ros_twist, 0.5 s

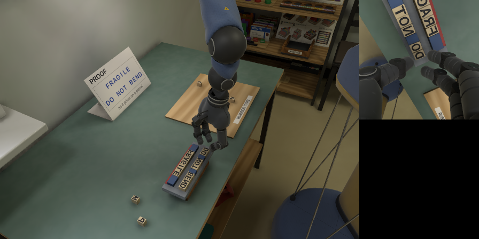R 626 -54 105, 10 -6 -99, 45 -89 10, 17, tips 0 -21 176, 15 23 179, -15 14 176. Camera 782 595 797, -7 -75 -66, -99 14 -4

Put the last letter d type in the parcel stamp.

twist: {linear: {x: 0.020, y: 0.037, z: 0.130}, angular: {x: 0.05, y: 0.06, z: -0.58}}
gripper: {position: 0.019}
thumb: {thumb_x: 0.000, thumb_y: 0.000, thumb_z: 0.000}
index: {index_x: 0.000, index_y: 0.000, index_z: 0.000}
middle: {middle_x: 0.000, middle_y: 0.005, middle_z: 0.002}
